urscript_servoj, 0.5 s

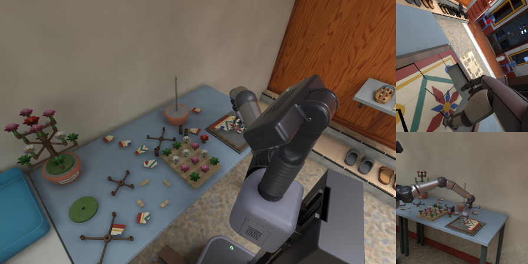R joints 119 40 -41 59 4 -80 131, 303 -566 48, 17 9 -98, -97 22 -14, 42, tips 12 2 105, 13 75 105, 6 38 54, -9 35 48. Torso joints 726. Base. Camera 96 365 867, 33 -64 -69, -86 -50 5
servoj([2.0782, 0.7068, -0.7215, 1.0287, 0.0756, -1.3905, 2.2882])
rq_move(123)
set_thumb([0.012, 0.002, 0.105])
set_index([0.013, 0.075, 0.105])
set_middle([0.006, 0.038, 0.054])
set_ring([-0.009, 0.035, 0.048])
set_torso([0.726])
set_base([0.000, 0.000, 0.0000])

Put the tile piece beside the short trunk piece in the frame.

servoj([2.3462, 0.3310, -0.7395, 1.5544, -0.0997, -1.1354, 2.1133])
set_index([0.013, 0.077, 0.105])
set_middle([0.006, 0.037, 0.061])
set_ring([-0.009, 0.033, 0.055])
set_base([0.000, 0.000, -0.0003])
